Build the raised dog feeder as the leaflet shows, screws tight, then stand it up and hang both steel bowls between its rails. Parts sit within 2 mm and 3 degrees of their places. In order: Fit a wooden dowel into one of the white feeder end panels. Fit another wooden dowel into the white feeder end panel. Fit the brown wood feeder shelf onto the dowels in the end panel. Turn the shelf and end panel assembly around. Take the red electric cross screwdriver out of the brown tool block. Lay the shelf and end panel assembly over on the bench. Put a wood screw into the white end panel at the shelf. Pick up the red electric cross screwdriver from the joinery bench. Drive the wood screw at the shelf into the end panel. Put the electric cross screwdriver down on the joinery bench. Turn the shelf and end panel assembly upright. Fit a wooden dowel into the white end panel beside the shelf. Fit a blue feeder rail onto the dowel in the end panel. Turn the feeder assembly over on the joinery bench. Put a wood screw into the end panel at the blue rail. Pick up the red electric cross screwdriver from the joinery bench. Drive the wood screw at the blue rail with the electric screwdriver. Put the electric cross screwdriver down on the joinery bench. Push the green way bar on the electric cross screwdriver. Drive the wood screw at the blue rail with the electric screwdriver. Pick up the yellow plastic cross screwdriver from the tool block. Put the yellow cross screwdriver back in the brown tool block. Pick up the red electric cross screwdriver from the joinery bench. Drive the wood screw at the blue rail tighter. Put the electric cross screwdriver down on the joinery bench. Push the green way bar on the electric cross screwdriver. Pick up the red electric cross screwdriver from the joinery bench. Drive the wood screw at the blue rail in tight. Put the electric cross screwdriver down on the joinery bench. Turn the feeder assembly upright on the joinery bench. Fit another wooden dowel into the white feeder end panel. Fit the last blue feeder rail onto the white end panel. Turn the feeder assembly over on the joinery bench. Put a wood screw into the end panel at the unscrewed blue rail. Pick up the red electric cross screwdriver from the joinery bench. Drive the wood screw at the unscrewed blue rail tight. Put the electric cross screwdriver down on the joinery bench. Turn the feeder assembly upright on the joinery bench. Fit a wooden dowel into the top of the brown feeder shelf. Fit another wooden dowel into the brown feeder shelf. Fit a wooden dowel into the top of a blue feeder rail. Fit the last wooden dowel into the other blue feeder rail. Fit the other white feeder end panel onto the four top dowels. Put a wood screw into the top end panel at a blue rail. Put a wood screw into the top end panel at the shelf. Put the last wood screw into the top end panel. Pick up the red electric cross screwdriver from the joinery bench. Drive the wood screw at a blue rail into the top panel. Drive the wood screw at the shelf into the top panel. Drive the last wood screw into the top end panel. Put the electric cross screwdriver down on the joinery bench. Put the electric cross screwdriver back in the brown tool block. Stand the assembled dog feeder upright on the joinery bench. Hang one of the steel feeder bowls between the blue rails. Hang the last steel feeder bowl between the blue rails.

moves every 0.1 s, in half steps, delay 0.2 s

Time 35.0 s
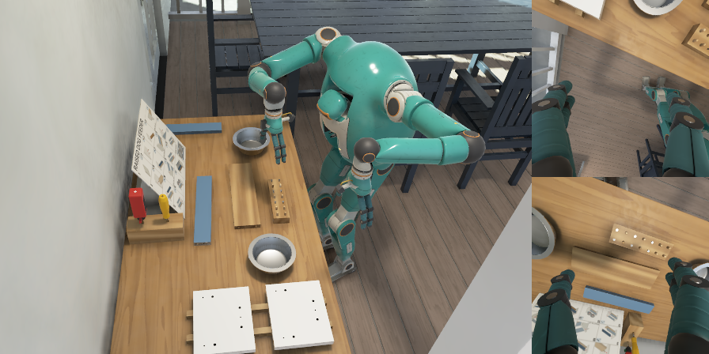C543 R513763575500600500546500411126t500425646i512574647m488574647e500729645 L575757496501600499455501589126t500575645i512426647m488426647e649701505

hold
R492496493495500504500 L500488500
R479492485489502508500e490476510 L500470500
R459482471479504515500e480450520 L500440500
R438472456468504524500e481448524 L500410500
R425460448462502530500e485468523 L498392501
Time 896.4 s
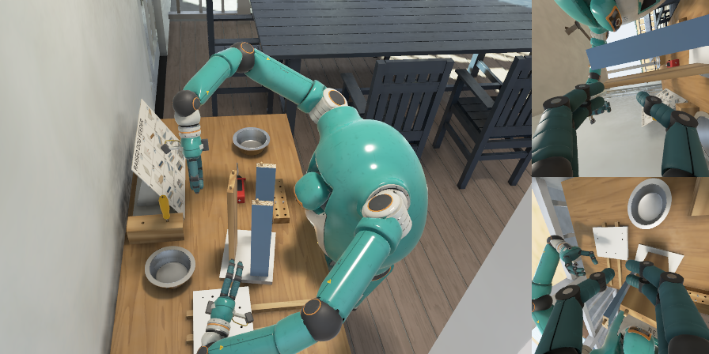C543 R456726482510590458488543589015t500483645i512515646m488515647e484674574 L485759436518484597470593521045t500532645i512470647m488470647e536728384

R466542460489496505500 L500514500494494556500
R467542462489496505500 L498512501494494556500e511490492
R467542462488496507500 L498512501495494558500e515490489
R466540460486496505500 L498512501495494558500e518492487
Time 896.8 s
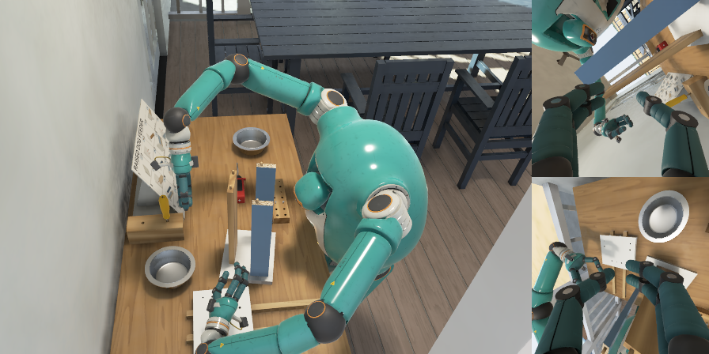C543 R449735473509587451483550585015t500483645i512515646m488515647e481681567 L484763436518496598434573515045t500532645i512470647m488470647e538728382

R467544462488496504500 L500516500494492556500e522496486
R474542465490496503500 L499514496494494556500e522498486
R484542467490498503500 L502516489495498558500e519502489
R502550476492500496500 L501526477494502556500e512510493
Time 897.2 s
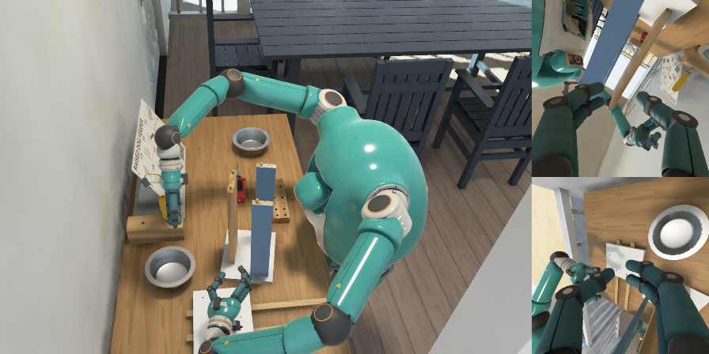C543 R442744465508582444479556580015t500483645i512515646m488515647e477690561 L484766436513506599408539509045t500532645i512470647m488470647e542726380

R518546484494500492500 L498524464494504556500e510510497
R529548489495500489500 L501528457494506556500e506512501
R536552491496500488500 L502530456494508556500
R537552490495500486500 L501532454491508556500
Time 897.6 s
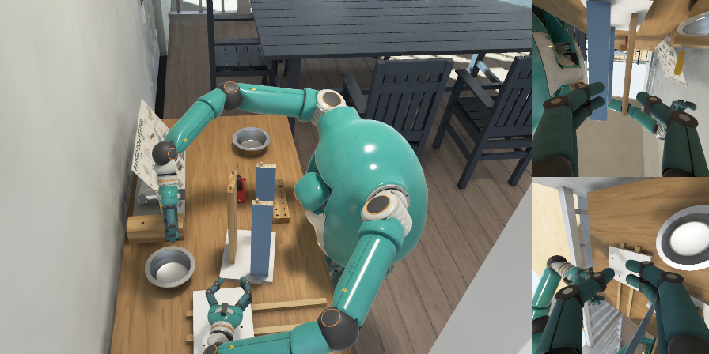C543 R442753459510579439479561576015t500483645i512515646m488515647e476698558 L484771431509515598400498509045t500532645i512470647m488470647e545728378

R537552490495500486500 L500532453491508556500
R538552492495500486500 L502532452493508558500
R536548491496500488500 L503530453494508556500
R536550491496500488500 L501530454493508555500
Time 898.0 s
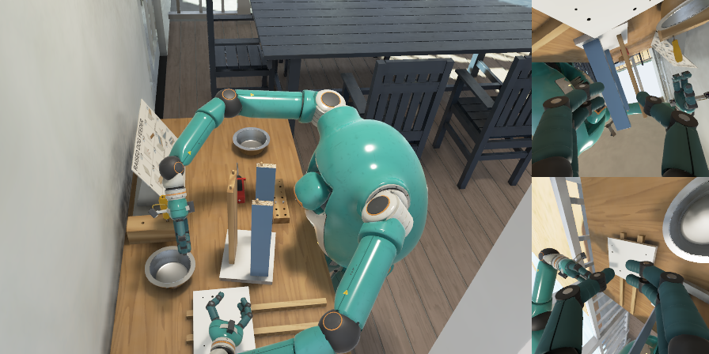C543 R450765457518575437486566574015t500483645i512515646m488515647e475706559 L484778421506524597411458516045t500532645i512470647m488470647e546731378

R536550491495500486500 L501530454491508556500
R538552492497500485500 L502532452493508558500
R537550490497500485500 L502532452493508558500
R536550491495500486500 L501532454493508558500
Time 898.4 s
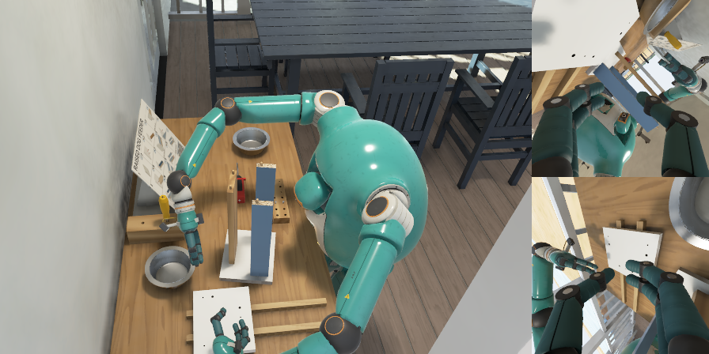C543 R458775455525571434492569572015t500483645i512515646m488515647e475714559 L484784411501531595437427524045t500532645i512470647m488470647e547735378

R534550492496500488500 L501530454493508555500
R534546492496500488500 L502526462494506546500
R530540493497502490500 L500522470496506538500
R524532495497502492500 L502516479496504525500
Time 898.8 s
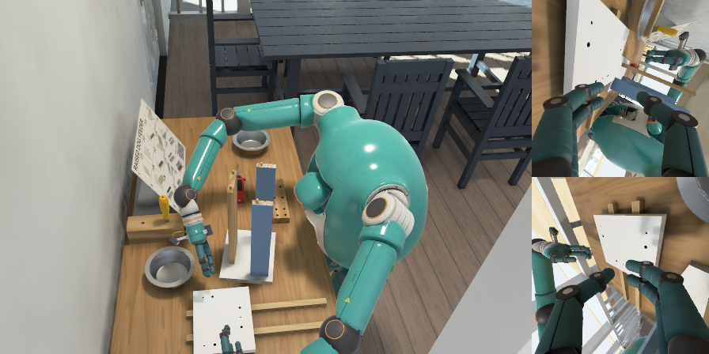C543 R466786453532566432499572570015t500483645i512515646m488515647e476724558 L485791401493534594474409531045t500532645i512470647m488470647e548740380

R515522497498500494500 L499508488496502515500
R508512497 L500504493499502508500
R504506499
hold
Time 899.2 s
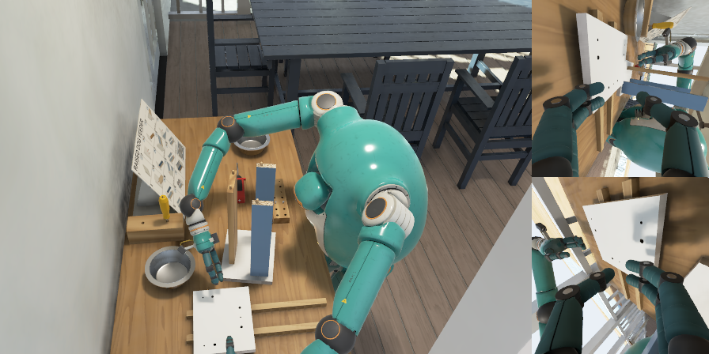C543 R471793452536563431505573568015t500483645i512515646m488515647e477731558 L485794396489535593494406535045t500532645i512470647m488470647e546743382

hold
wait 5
R500498500
hold
R500498500
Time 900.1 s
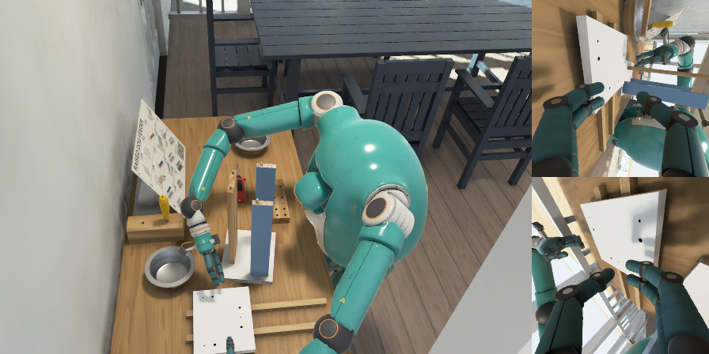C543 R472794452536563431505573568015t500483645i512515646m488515647e477731558 L485795396489535593496406535045t500532645i512470647m488470647e545743383

hold
hold
R500508500 L503504500
R500516500 L504506502
R502530499499498498500 L504508502
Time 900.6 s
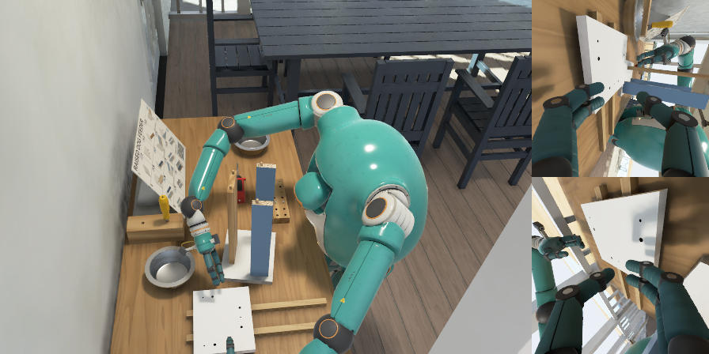C543 R472793452536563431505573568015t500483645i512515646m488515647e477731558 L485795396489535593496406535045t500532645i512470647m488470647e545743383

R502538499497498500500 L501506502499500498500
R503538500 L501506502
R501530502
R500524500
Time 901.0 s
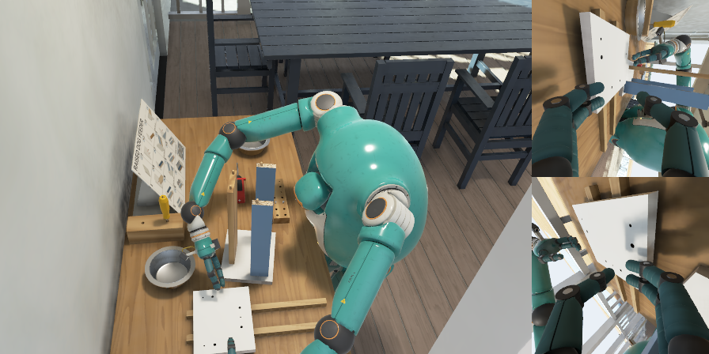C543 R472800452537562430505574568015t500483645i512515646m488515647e478736557 L485796396489535593495406535045t500532645i512470647m488470647e546744383

R500518500
R500516500
R500520500
R502518499i500505502
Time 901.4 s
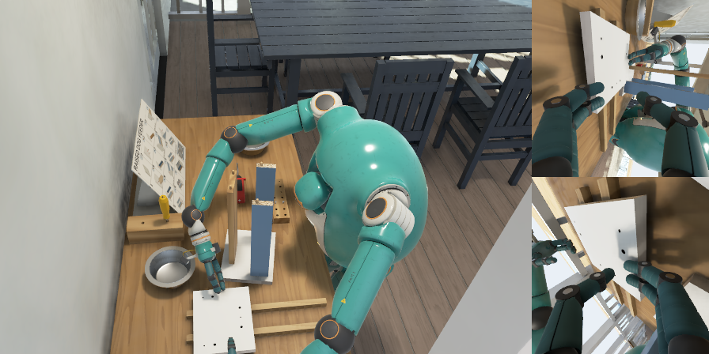C543 R472804452537562430504574567013t500483645i512512645m488515647e479740556 L486796396489536593495407535045t500532645i512470647m488470647e546744383

R502514499i500507503
Ri500508503
R500506497i500509503
Ri500509503
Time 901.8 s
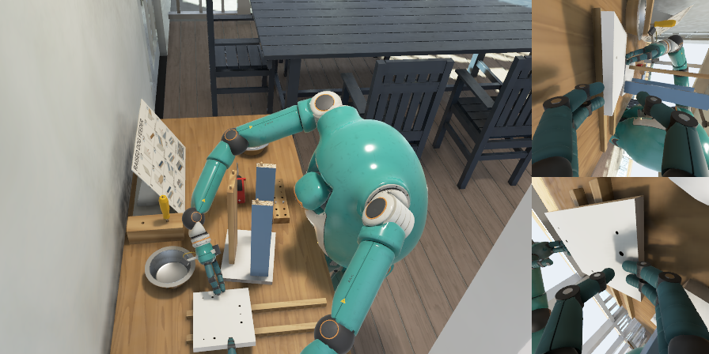C543 R472807452536562430504574567013t500483645i512511645m488515647e480741555 L486796396489535593495407535045t500532645i512470647m488470647e546744383

Ri500509503
Ri500509503
hold
Ri500508503
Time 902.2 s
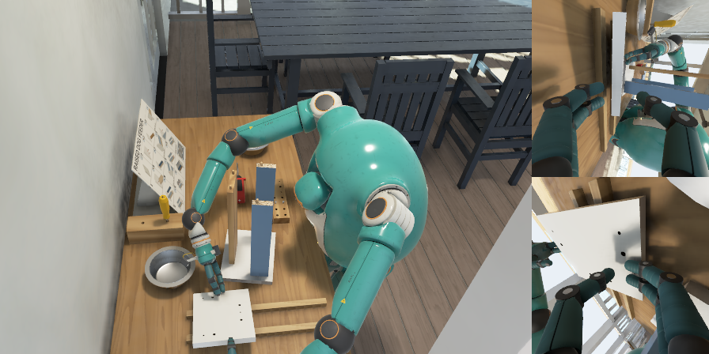C543 R472807452536562430504574567014t500483645i512514646m488515647e480742555 L486796396489535593495407535045t500532645i512470647m488470647e546744383

Ri500508503
hold
hold
R503504500 L499502506
L498506511
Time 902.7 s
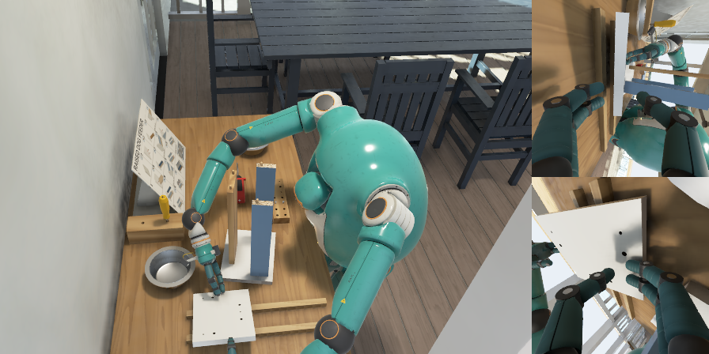C543 R471807452536562430504574567015t500483645i512515647m488515647e480742555 L486796396489535593495407535045t500532645i512470647m488470647e546744383

L498510521
Ri500508502 L495514531501498502500e513496491
L496516538e513496491
L494516542e512502493
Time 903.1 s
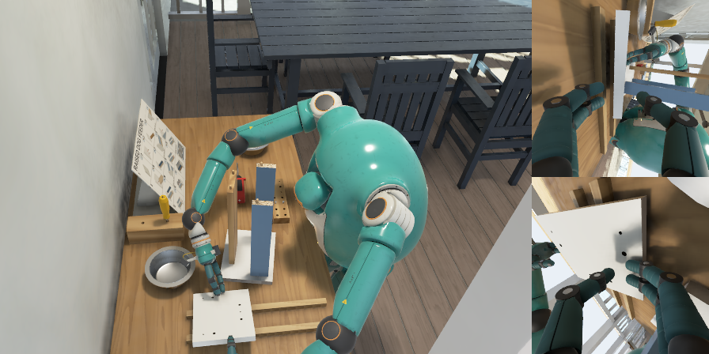C543 R471807452536562430504574567015t500483645i512515647m488515647e480742555 L485798399489535593495406535045t500532645i512470647m488470647e547744382

L496518545
L494518546
L494514542500500500500
L494514539
